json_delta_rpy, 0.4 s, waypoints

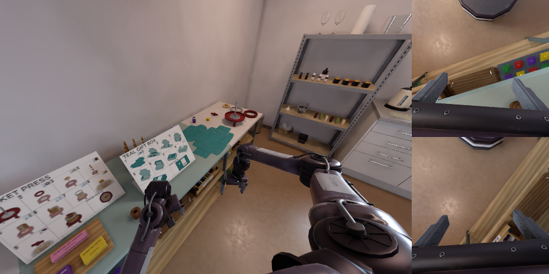R 467 -383 62, -4 17 -98, 39 91 14, 110. L 443 -22 149, 0 0 -100, 0 100 0, 110. Base. Head -27 36. Camera 133 -43 782, 72 -37 -59, -46 -89 0

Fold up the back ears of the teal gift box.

{"right": {"position": {"x": 70.2, "y": 27.2, "z": 39.2}, "rotation": {"roll": -9.8, "pitch": -2.2, "yaw": 8.9}}, "left": {"position": {"x": -0.1, "y": -0.1, "z": -0.2}, "rotation": {"roll": -0.1, "pitch": 0.0, "yaw": 0.0}}, "base": {"forward": 0.1, "left": -1.3, "turn_left": 0.1}}
